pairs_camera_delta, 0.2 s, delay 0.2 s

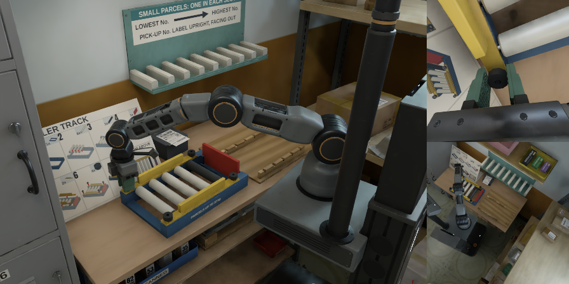R -284 138 1283, -1 86 51, 57 42 -70, 28. Base. Camera 852, 1 -86 -51

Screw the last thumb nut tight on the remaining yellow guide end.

position x=+0 y=+0 z=+0 rotation rx=-0.1 ry=+24.9 rz=+14.7 grip=+15 | base forward=+0 left=+0 turn_left=+0.0
